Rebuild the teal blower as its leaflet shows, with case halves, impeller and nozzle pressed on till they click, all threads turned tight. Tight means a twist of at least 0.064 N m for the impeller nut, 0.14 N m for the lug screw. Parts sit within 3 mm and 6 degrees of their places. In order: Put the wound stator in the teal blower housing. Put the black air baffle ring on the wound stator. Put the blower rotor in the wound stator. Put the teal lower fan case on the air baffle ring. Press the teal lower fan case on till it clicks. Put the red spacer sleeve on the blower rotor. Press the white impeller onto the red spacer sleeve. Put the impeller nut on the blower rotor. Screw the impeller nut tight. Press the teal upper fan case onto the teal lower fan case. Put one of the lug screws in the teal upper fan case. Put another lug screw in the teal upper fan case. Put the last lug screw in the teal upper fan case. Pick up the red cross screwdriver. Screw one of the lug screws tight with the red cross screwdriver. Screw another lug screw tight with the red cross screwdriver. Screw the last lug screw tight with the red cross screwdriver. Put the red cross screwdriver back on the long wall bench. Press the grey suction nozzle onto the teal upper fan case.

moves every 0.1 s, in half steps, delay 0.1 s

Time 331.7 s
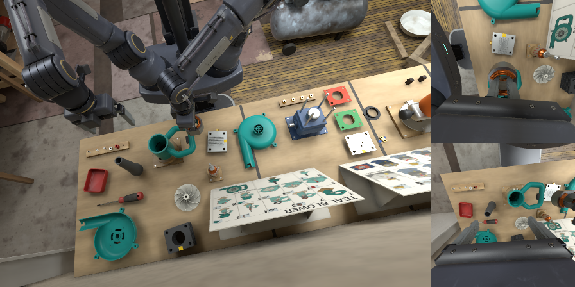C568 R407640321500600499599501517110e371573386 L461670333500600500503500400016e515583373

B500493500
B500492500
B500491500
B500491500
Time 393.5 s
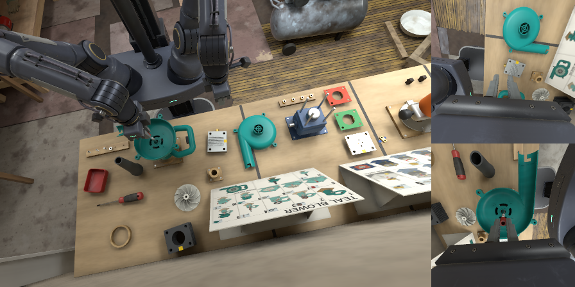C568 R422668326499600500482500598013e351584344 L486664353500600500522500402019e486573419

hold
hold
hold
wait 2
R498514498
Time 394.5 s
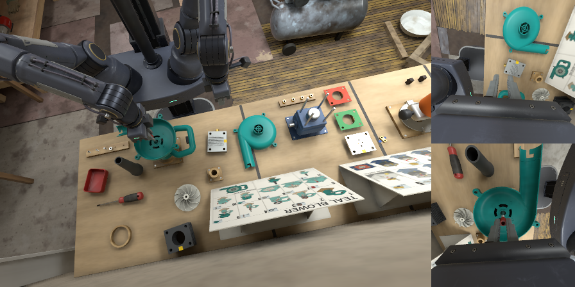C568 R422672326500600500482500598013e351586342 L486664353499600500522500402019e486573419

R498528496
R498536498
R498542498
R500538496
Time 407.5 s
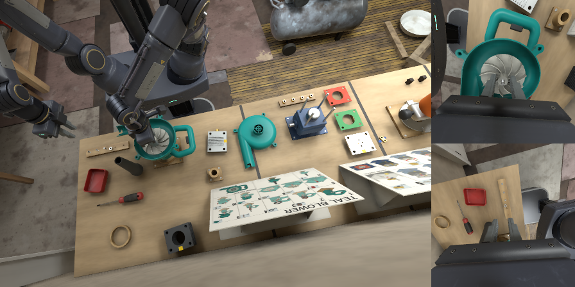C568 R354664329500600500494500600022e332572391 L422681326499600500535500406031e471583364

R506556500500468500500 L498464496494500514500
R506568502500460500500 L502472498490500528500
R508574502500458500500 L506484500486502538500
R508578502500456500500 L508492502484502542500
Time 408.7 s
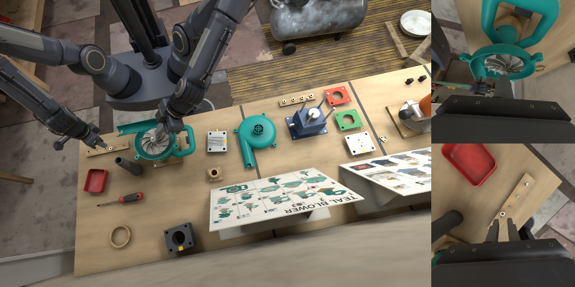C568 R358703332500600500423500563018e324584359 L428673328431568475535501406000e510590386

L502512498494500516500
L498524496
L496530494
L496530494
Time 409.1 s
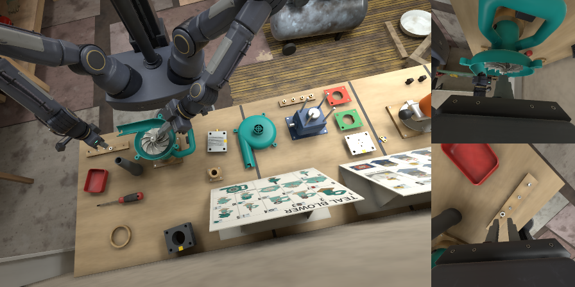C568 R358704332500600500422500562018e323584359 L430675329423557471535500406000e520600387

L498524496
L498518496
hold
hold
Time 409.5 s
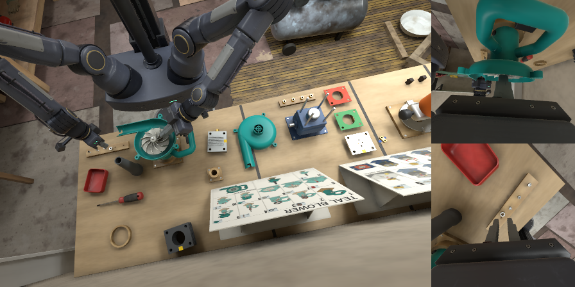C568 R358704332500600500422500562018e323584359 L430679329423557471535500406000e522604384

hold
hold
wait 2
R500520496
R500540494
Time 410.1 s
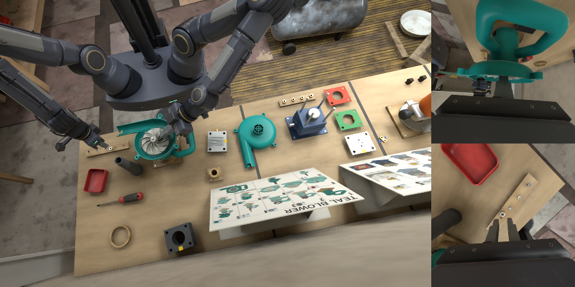C568 R358704332500600500422500562018e323584359 L430679329423557471535500406000e522604384

R500552494498498502500
R500552494
R500542496 L498504496
R498530496
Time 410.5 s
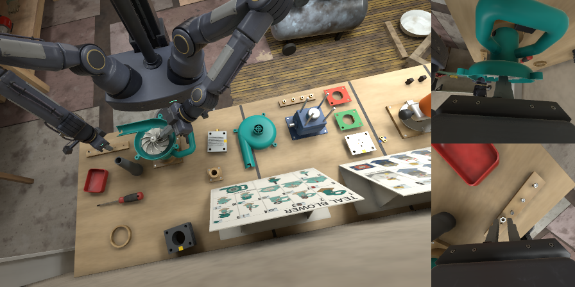C568 R358714332499600499421500561018e324590349 L430679329423557471535500406000e522604384

R498516496
hold
hold
R498502496500500498482
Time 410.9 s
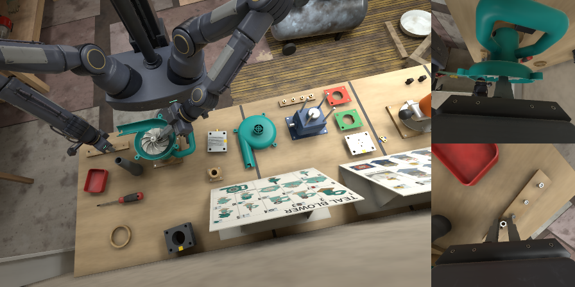C568 R358717331499600499421500562018e325592345 L430680329423557471535500406000e522604384

hold
R498502496502500500500
hold
hold
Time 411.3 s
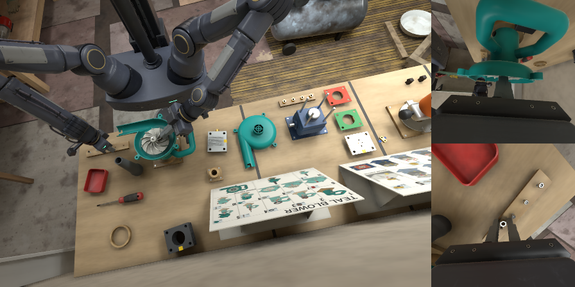C568 R358717331500600500421500562014e325592345 L430680329423557471535500406000e522604384

hold
hold
hold
R500482498
R500458498500496500500
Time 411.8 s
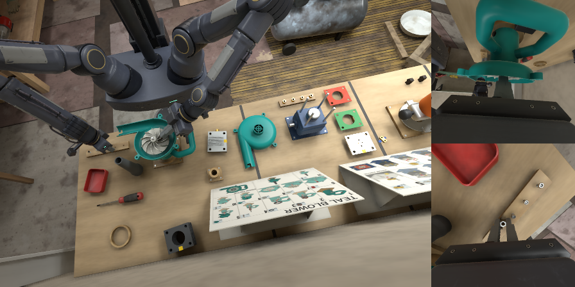C568 R358717332500600500421500562012e325592345 L430680329423557471535500406000e522604384

R502438496500484500500
R506424496500472500500
R514412494500464500500
R526406494502460500500
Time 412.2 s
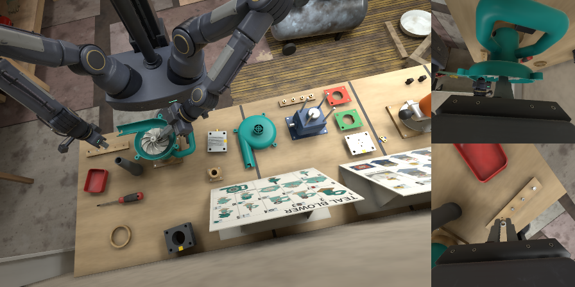C568 R359702331499600499413500550012e324584358 L430680329423557471535500406000e522604384

R544406492502458500500
R558414492502458500500
R572428490502458500500
R582436488502458498500
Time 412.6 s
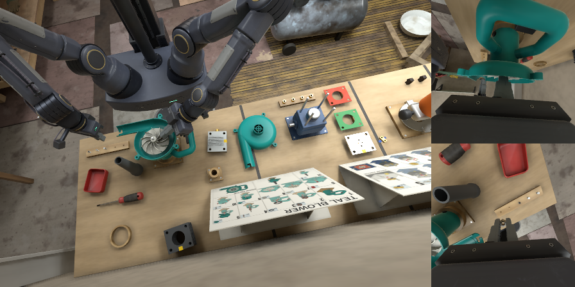C568 R369681330499600499402499521012e327577372 L430680329423557471535500406000e522604383

R590446488502458498500
R594452488500458500500
R598462488500458500500
R602472486500458498500
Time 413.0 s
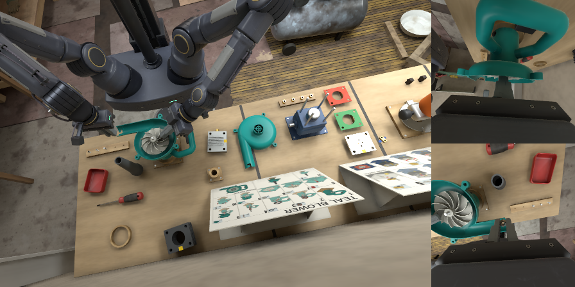C568 R389669329499600499401499489012e330578366 L430680329423557471535500406000e522604383

R602484486500458498500
R600494486500460500500
R594504488500464500500
R580514490500468498500
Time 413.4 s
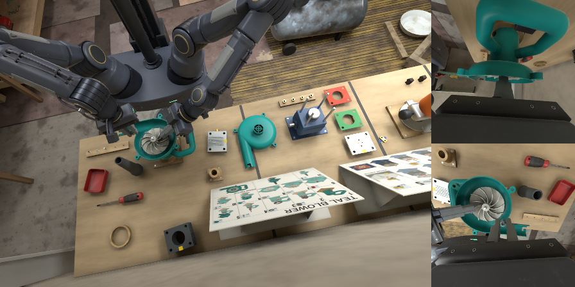C568 R412666326499600499409499458012e339584349 L430680329423557471535500406000e522604383

R552526492500476498500
R528532494500482500500
R512522494500490500500
hold
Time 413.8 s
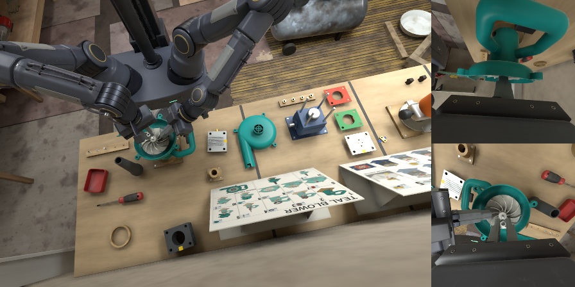C568 R422671325499600499417499444012e348589339 L430680329423557471535500406000e522604383

hold
hold
R498504498
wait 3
R498514496
R496524498502500498500
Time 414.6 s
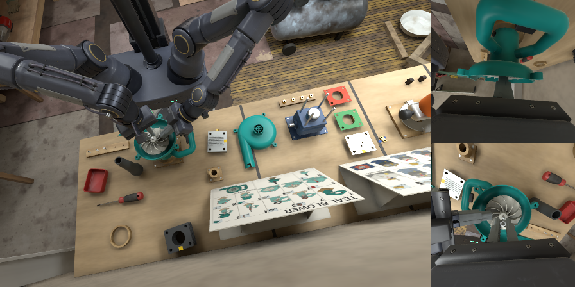C568 R422671325499600499418499443012e348589338 L430680329423557471535500406000e522604383

R496526498
R498522496
R500520496
R498518498
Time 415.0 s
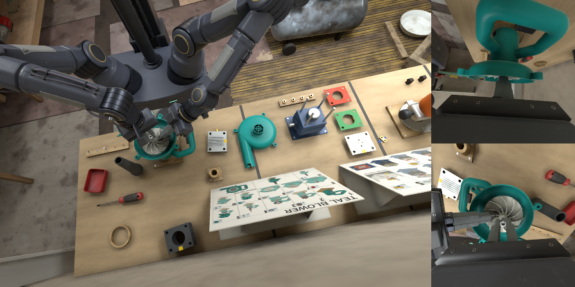C568 R422675325500600500417500443012e349591336 L430680329423557471535500406000e522604383

R498512498
hold
hold
R498506496500548500500
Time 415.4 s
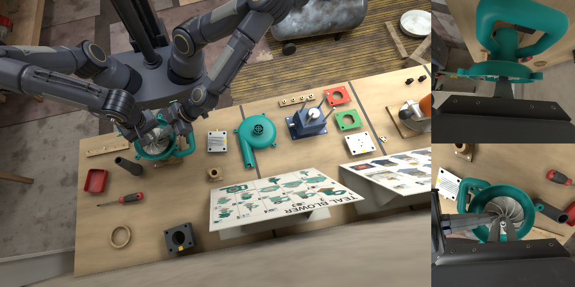C568 R422677326500600500418500443012e349591336 L430680329423557471535500406000e522604383

R498506496500598500500
R498506496500614500500
R498506496500618500500e524472530
R498506496500618500500
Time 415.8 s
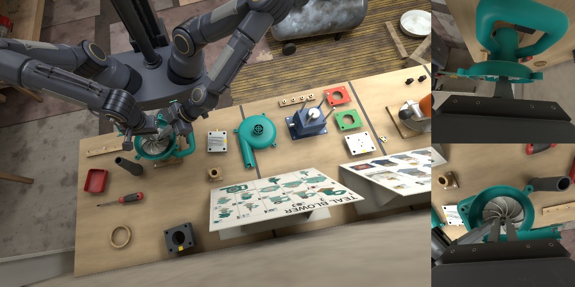C568 R422677326500600500400500508012e351588339 L430680329423557471535500406000e522604383

R498506496500616500500
R498506498500616500500
R498506498500620500500
R498506498500618500500
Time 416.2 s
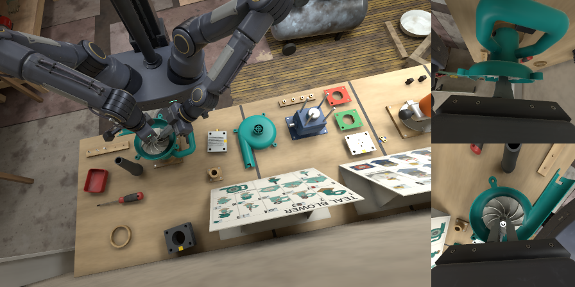C568 R422677326499600500442500581012e355584344 L430680329423557471535500406000e522604383

R498506498500618498500
R498506498500618498500
R498506496502616500500
R498506496502618500500
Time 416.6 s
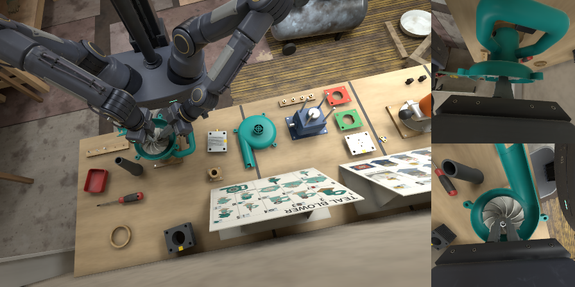C568 R422677326500600500525500597012e359580349 L430680329423557471535500406000e522604383

R498506498500620500500
R498506498500620500500
R500506498500616500500
R500506496500618500500
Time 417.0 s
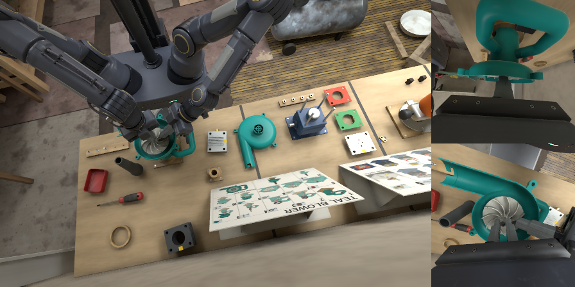C568 R422677326500600500591500542012e363578354 L430680329423557471535500406000e522604383

R500506496500618500500
R500506496500618498500
R500506496500620498500
R500506496500620500500
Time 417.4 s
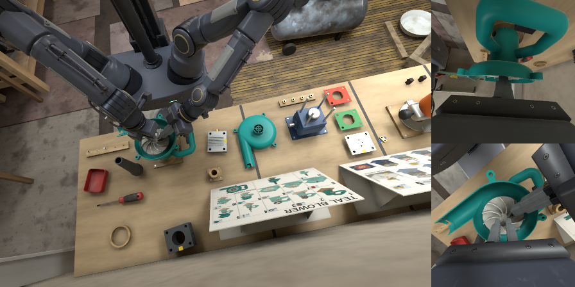C568 R422677326500600500590500457012e368576358 L430680329423557471535500406000e522604383

R500506496500616500500
R500506496500616500500
R498506496500618500500
R498506496500618500500
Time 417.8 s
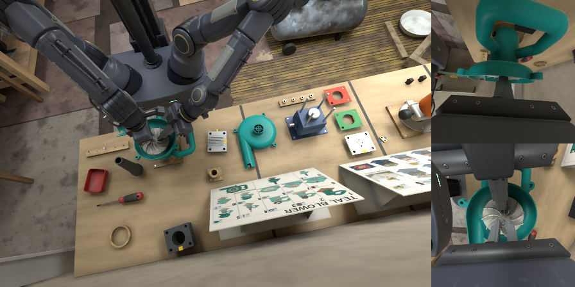C568 R422677326500600500525500403012e373574363 L430680329423557471535500406000e522604383

R498506496500608500500
R500506496500568500500
R500506496500526500500
hold
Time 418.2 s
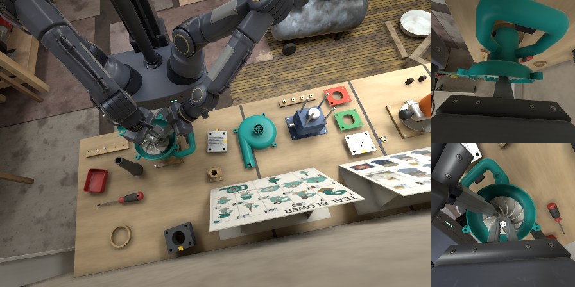C568 R422677326500600500463500407012e379574368 L430680329423557471535500406000e522604383

hold
R498506496500502500510
R498506496500502500508
hold
hold
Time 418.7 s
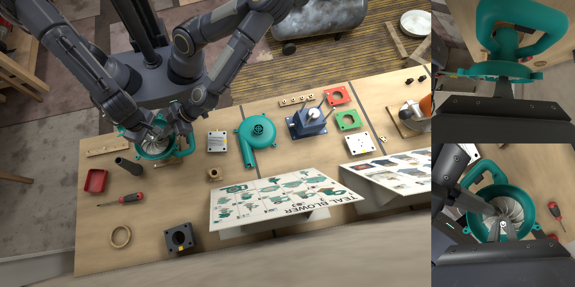C568 R422677326500600500462500408016e379574368 L430680329423557471535500406000e522604383

hold
hold
R500502498500474500500
R500502498500426500500
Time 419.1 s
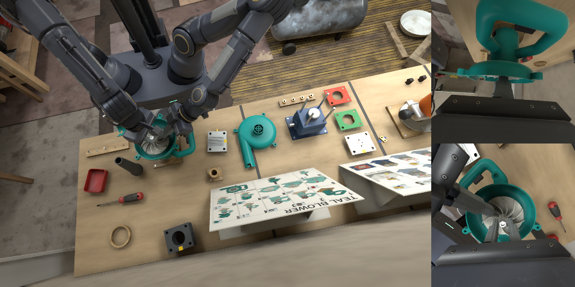C568 R422678326500600500464500407020e379574368 L430680329423557471535500406000e522604383

R500504496500396500500
R498504496500388500500
R498504496500384500500
R500504496502384500500
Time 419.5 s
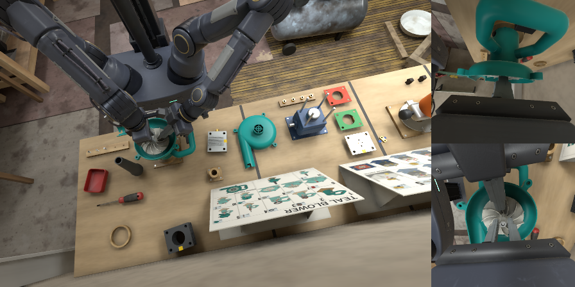C568 R422678326500600500538500408020e374574364 L430680329423557471535500406000e522604383

R500504498502382500500
R498502498500384500500
R498504498500386500500
R500504496502384500500
